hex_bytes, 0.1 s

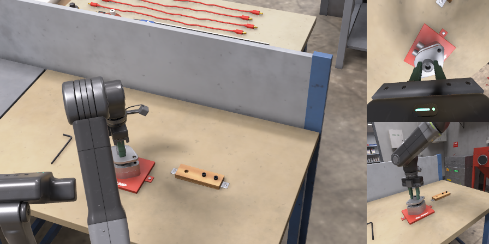R -259 1339 1367, 0 100 0, 28 0 -96, 29. Base. Camera 1443, -3 67 74, 100 5 0

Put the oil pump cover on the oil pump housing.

80A7FE81D800800800FF3800800800
